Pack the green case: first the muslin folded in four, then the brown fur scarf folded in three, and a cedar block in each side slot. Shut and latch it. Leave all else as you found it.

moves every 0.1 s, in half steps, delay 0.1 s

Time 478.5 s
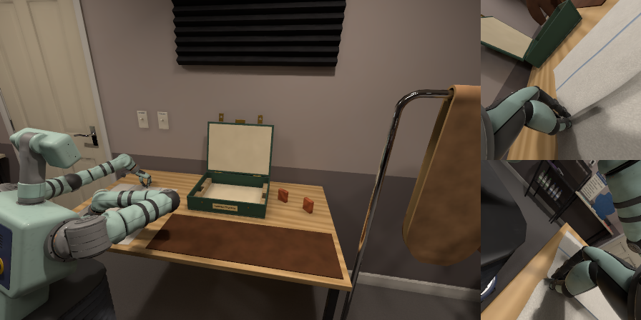C521 R333673462499600498403499524000t512529604i517540605m505540605e429625450 L356673571500600509401501486000t513468604i518458605m502462604e289636509

R518434492502500504500 L516432491508500499500
R520426491 L519422489510500498500
R523424492500500504500 L522422490512500497500
R524420494500500504500 L525422491510500498500
R526418495500500504500 L526420491510502498500
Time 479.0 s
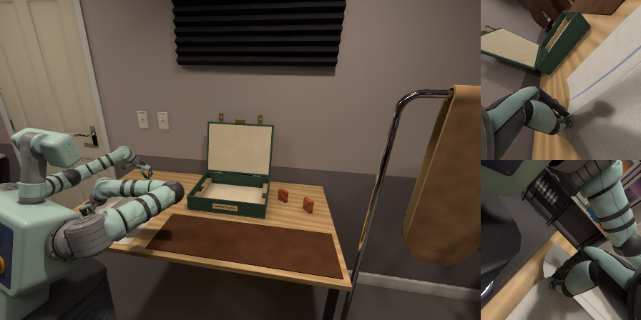C521 R338656461496600499403496524000t512529604i517540605m505540605e435612448 L361657571502599517401504487000t513468604i518458605m502462604e288629510

R529416492501500506500 L528414490511502495500
R531412491501500508500 L530410489509502492500
R534410492501500508500 L532408488509502492500
R535410491501500508500 L533410490510502493500
R534414492500500509500 L531414491510502493500
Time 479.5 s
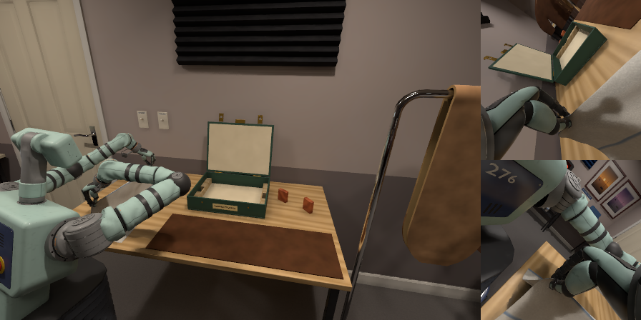C521 R346633460489599500404489524000t512529604i517540605m505540605e444599439 L369633569507596526401510489000t513468604i518458605m502462604e293619511

R530422494500500509500 L528420490509502492500
R522440495501500506500 L520438491508502494500
R513460494 L513460494
R506480498501500502500 L506480498501500497500
L499492498501500497500
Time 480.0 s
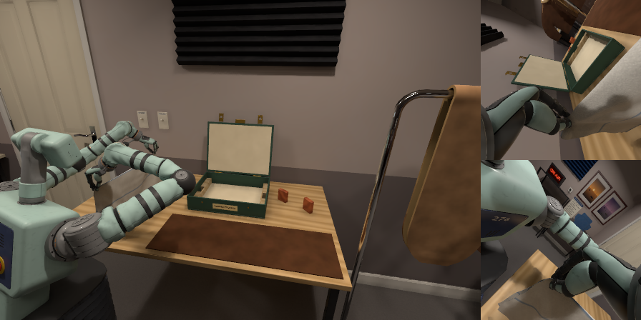C521 R353614458483599501404483524000t512529604i517540605m505540605e449593431 L376615568512594533402515492000t513468604i518458605m502462604e299609511

hold
hold
L498498496
hold
hold
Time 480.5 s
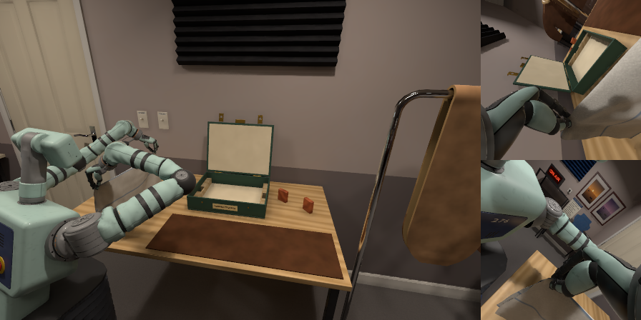C521 R353614459482598501405482524000t512530604i517540605m505540605e449593430 L376614568513594533402517492000t513468604i518458605m502462604e299609511

hold
L501498497
R497498499 L503498497
hold
R499498498
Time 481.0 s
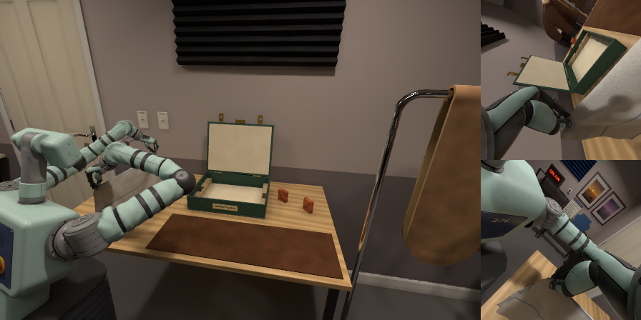C521 R353614459482598501405482524000t512530604i517540605m505540605e449593430 L377614568513594533402516492000t513468604i518458605m502462604e299609511

hold
hold
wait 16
R497510497 L497508497
R494524496 L492522497
R488540498 L486540497
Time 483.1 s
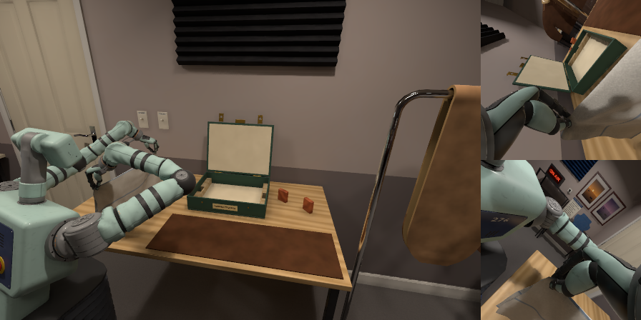C521 R353615459482598501405482524000t512530604i517540605m505540605e449594431 L376615568513594533402516492000t513468604i518458605m502462604e299610511

R483552501 L480554498e472534506
R470560502499500498500 L469560503499500503500
R459558505 L457558506
R447556508501500497500 L447554508501498502500
R440554508501500497500 L440552508499498503500
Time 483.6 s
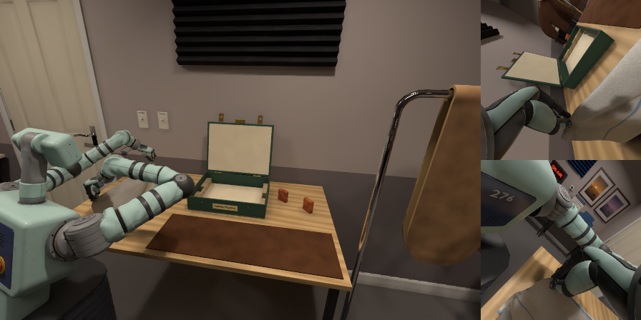C521 R347630460483599501404483524000t512530604i517540605m505540605e446601437 L369630569512594533402515491000t513467604i518458605m502462604e289620512

R437552510499500498500 L439552509
R439552511498500496500 L441552510499500503500
R441550510500500496500 L441550510500500504500
R441548510501500497500e442538538 L443548510500498504500
R443548510501500497500 L446546511500498504500
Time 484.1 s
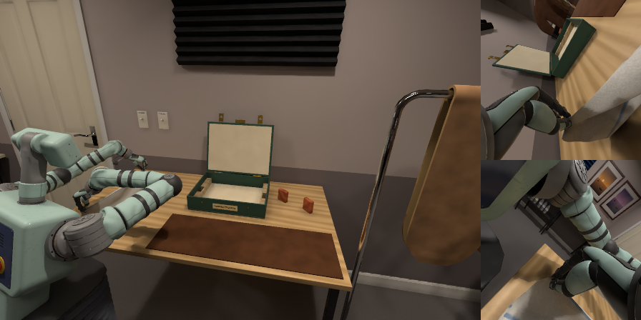C521 R330646463487599499404487524000t512530604i517540605m505540605e431607450 L353646572509594533401513490000t513467604i518458605m502462604e275629510

R445548509500500496500 L446546511498498505500
R445546509500500496500 L447546508498498505500
R445546509500500496500 L447544508501498506500
R448544510500502496500 L449542509501498506500
R449540509500502496500 L452540510
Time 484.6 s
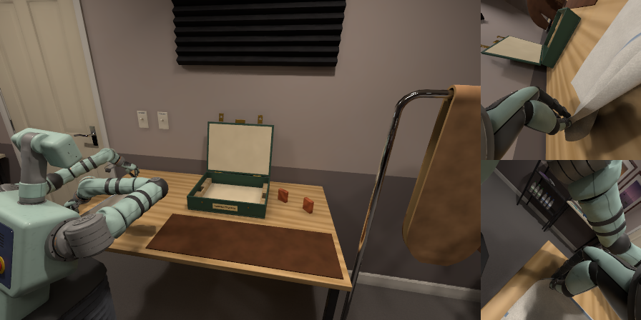C521 R314660466491600498403492523000t512530604i517540605m505540605e414615458 L337660575504595532401509488000t513467604i518458605m502462604e266635506

R456534508 L457532508498500505500
R464528507501500497500 L463526505498498505500
R469522505501500497500 L469522505497498503500
R471518504501500497500 L473518503497498503500
R479514502 L481512502
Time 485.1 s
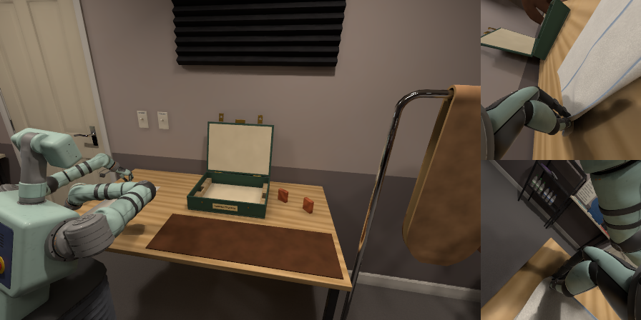C521 R303669468495600498403495524000t512530604i517540605m505540605e401620460 L325669578501595530401505487000t513467604i518458605m502462604e262638504

R487508501 L487508499499500503500t502479491
R493502499500500500500t502514495i500494497m498498498 Lt502486494i498508496m501499499
Rt501502498i501508501m499508499 Lt501500498i499496499m501489501
Rt501493500i501516501m499518501 Lt500510500i500485501m500484501
Rt500491501i500516500m499516500 Lt501512501i500486500m501485501
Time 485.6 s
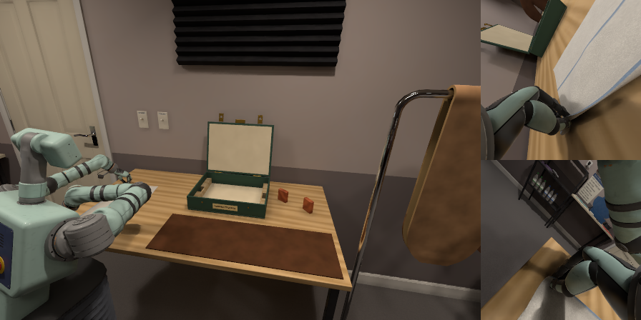C521 R299672469496600498403496523000t512531604i518542605m504542605e396622460 L322672578499596529401503487000t512467604i517456605m503458604e261638503

Rt500491501i500511500 Lm501490501
Ri500504500m500503500 Li500497500
Rt500499500 Lt500501500m500499500
Ri500499500m500499500 Li500501500
hold
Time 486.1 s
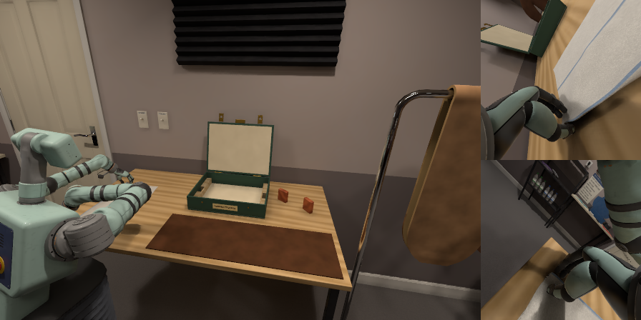C521 R299672469496600498403496523022t513522604i518557605m503557605e396622460 L322672578499596529401503487022t513478604i517443606m504443605e261638503

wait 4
R503496497 L501494497
hold
hold
hold
R501488497t500496500i500504500m500504500 L501486497t500504500i500496500m500496500
R501476497t500497500i500503500m500503500 L501474497t500503500i500497500m500497500
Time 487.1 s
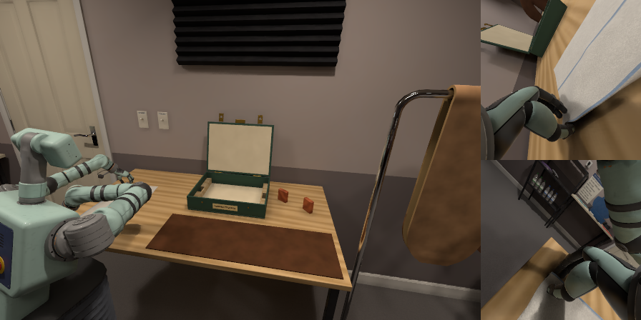C521 R299672469496600498403496523022t513522604i518556605m503557605e397622460 L322672579499596529401503487022t513478604i517443606m504443605e261638504

R504460498500502500500t500493500i500507500m500507500 L499458494t500507500i500493500m500493500
R507450501500504500500t500498500i500502500m500502500 L498448490499496498500t500502500i500498500m500498500
R520452511500512500500t500494500i500506500m500506500 L494452481497490499500t500506500i500494500m500494500
R537462521501520497500t500498500i500502500m500501500 L489462470496486500500t500502500i500498500m500498500
R552472530501528497500t500493500i500507500m500506500 L486472458493480499500t500507500i500493500m500493500
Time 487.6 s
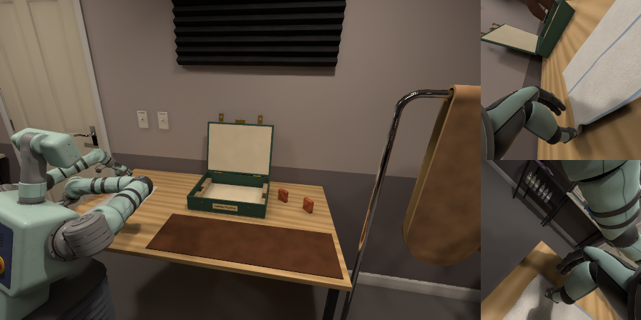C521 R303661471496600498405497530036t512515605i518564605m503564605e399615461 L321661576498596528402503481037t513485605i517436606m504436605e258633504

R561482539500534500500t500498500i500501500m500501500 L483480451492474497500t500502500i500499500m500499500
R564484542500536500500t500494500i500506500m500506500 L481484447492472497500t500506500i500494500m500494500
R566484541501536497500t500498500i500501500m500502500 L479484446490474498500t500502500i500498500m500498500
R566484541501536497500t500493500i500507500m500507500 L479484446490474498500t500507500i500493500m500493500
R566486541501536497500t500498500i500502500m500502500 L479484446490472498500t500502500i500498500m500498500
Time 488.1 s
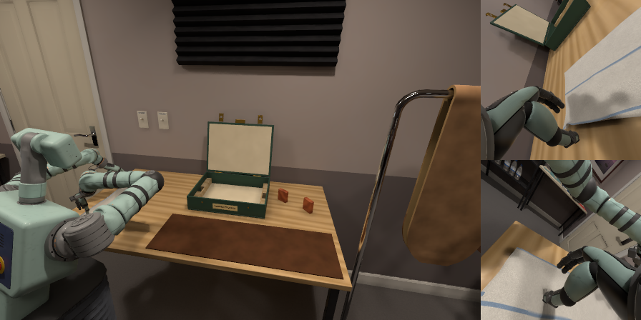C521 R320657483496600500419497559047t512510605i518569606m503569605e412608458 L316657562494598520409503458048t513491605i518430606m503430605e245628498

R564488542499536498500t500493500i500506500m500506500 L483486446490472498500t500506500i500494500m500494500
R560492544499536498500t501497500i500502500m500503500 L487490445491474495500t500503500i500497500m500497500
R552496545501536497500t501495500i500505500m500505500 L491498445491474495500t500505500i500496500m500496500
R546500545501536497500 L495502443491472495500i500497500m500497500
R546504545501536497500t500497500i500503500m500503500 L499504444491472495500t500503500
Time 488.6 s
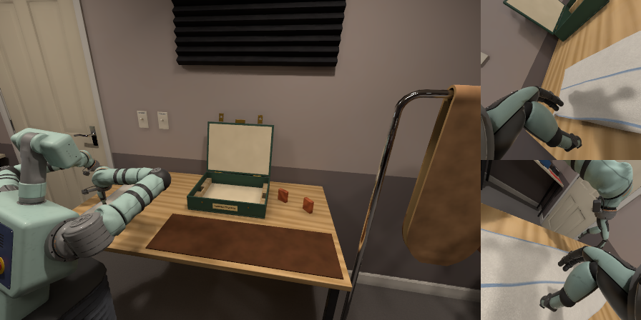C521 R336655496498600500445498583061t513503605i518576606m503576605e420603455 L312655547494599511424502435061t513497605i518424606m503424605e234618491

R544504546499536498500t500497500i500502500m500503500 L501504443493474494500t500503500i500498500m500497500
R544504546499536498500 L501504443493474494500m500498500
R543504544501536497500i500502500 L499502444493472494500i500498500
R541504543501534497500 L500504445493474494500
R539504540501532497500 L502504449493478494500
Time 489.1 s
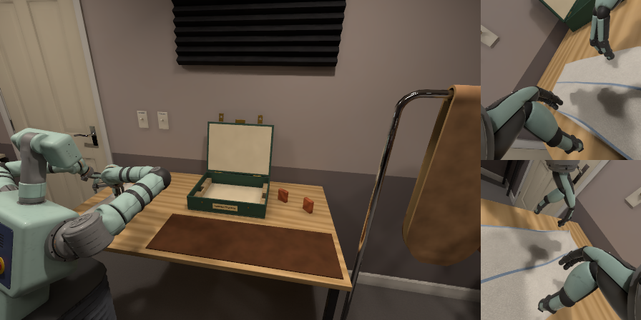C521 R348657510499600500476500597067t513499605i518579606m503579605e421602454 L313657532497600504443502418068t512501605i518421606m503421605e230611486

R530502528502524499500 L500500461494482496500
R518498516502514499500 L500498476495488498500
R509498507 L501498487
R502498499500502500500
hold
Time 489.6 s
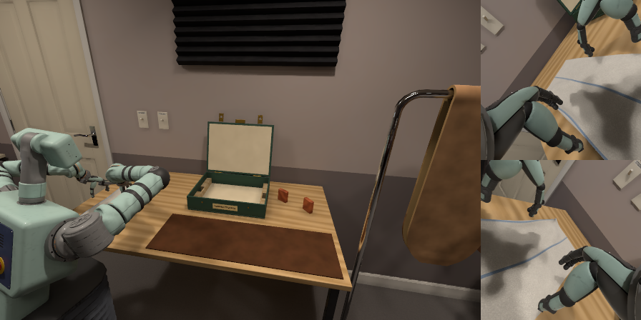C521 R353658516500600500492500600068t513499605i518580606m503579605e419602455 L313658524500600500454500411068t512501605i518420606m503421605e229609485

hold
R497510497 L500508496
R494524496502498499500 L500524491502498499500
R493536494 L500538491
R492544492500498500500 L500544489500498500500
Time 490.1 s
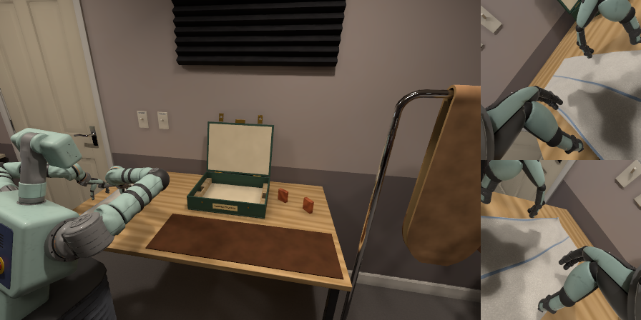C521 R352662516500600501491500600068t513499605i518580606m503579605e419604455 L313663524500600500454501411068t512501605i518420606m503421605e229611485

R493540494 L500538491
R498530496 L500530496
R500524496 L498524496
R500520496 L500520496
R501514497 L501514497
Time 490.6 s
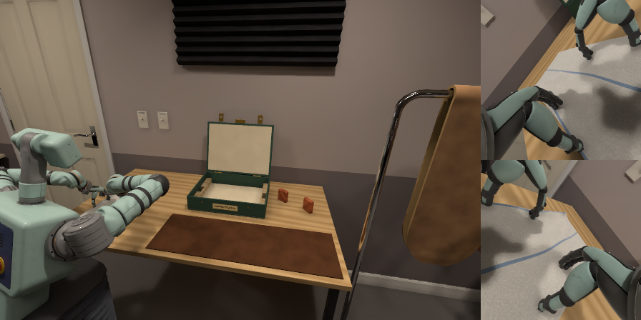C521 R351673515500600500491500600068t513499605i518580606m503579605e417611456 L313673523500600500455500411068t512501605i518420606m503421605e229617485

R501508497 L501508497
hold
hold
L500504500i500501499
Rm501500501 Lt501501500m500499501
hold
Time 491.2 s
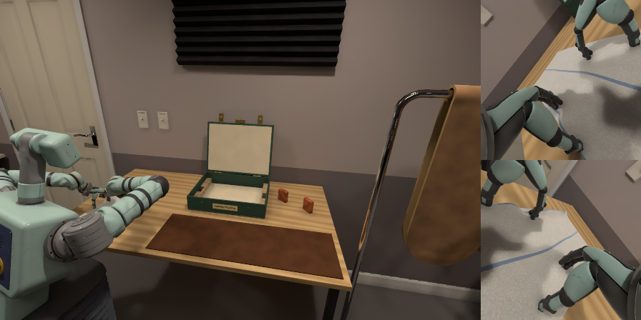C521 R351674515500600501491499600068t513499605i518580606m503580605e417612457 L313674523500600501455501411068t512501605i518420606m503421605e230619486

hold
Rt500502499i500499499m500497500 Lt501498500i500504501m500503501
Rt500504500i500497500m500495500 Lt501496500i500507500m500505500
Rt500505500i500496500 Li500506500
Rt500507500i500495500m500494500 Lt500495500i500505500m500505500
Lt500494500i500506500m500505500
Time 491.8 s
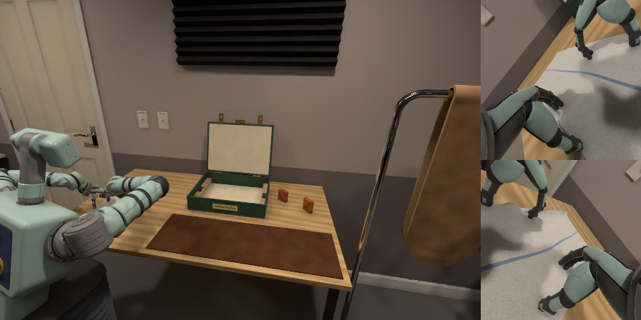C521 R351674515500600501491499600065t513500604i518577605m503578605e417612457 L313674523500600501455501411063t512500604i518427605m503423605e230619486

Rt500507501i500495500m500495501 Lm500505500
Rt500507501i500495500m500495501 L499504498t501494500i500505500m500505500
Ri500495500 Lt501494500i500505500m500505500
Rt500505500i500495500m500495500 Lt501494500i500505500
Ri500495500m500495500 Lt500494500i500505500m500505500
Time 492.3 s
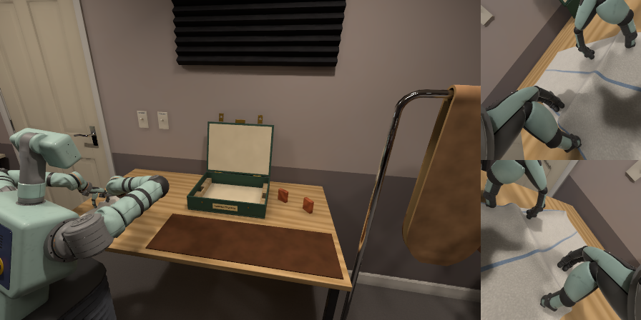C521 R351673515500600501491499600055t513505605i518571605m504574605e417612457 L313674523500600501455501411054t512495604i518431605m504428605e230619486

Ri500495500 Lt500494500i500505500
Rt500505500i500495500m499495500 Lt500494500i500505500m500505500
Ri500495500m499495500 Lt500494500
Rt500505500i499495500m499495500 Lt500494500i499505500m500504500
Ri499495500m500495500 Li499505500m500504500
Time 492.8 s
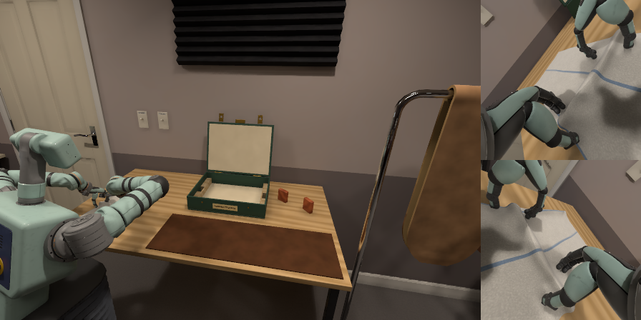C521 R351673515500600501491499600048t512507604i518565605m504569605e417612457 L313674523501600501455501411045t512491604i518434605m504433605e229619486

R502506499500500500500t501505500i499495500m500495500 Lt501495500m500504500
Rt501505500i500494500m500495500 Lt501495500i500505500m500504500
Rt501505500i500494500m500495500 Li500505500m500504501
Rt500505500i500493499m500495500 Lt500495501i500506500m500504501
Rt500505500i499498499m500495500 Lt500496500i499506500m500505500
